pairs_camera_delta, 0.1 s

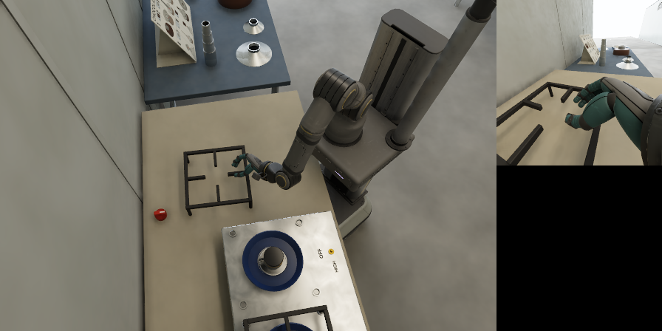R -42 14 1219, -75 40 53, -15 -88 45, 27, tips 13 19 104, 18 59 105, 4 59 105. Base. Camera 1181, -2 -49 -87

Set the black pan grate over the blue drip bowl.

position x=-2 y=-7 z=+6 rotation rx=+0.1 ry=+0.4 rz=+1.2 grip=+1 thumb thumb_x=+0 thumb_y=+0 thumb_z=+0 index index_x=+0 index_y=+0 index_z=+0 middle middle_x=+0 middle_y=+0 middle_z=+0 | base forward=+0 left=+0 turn_left=+0.0
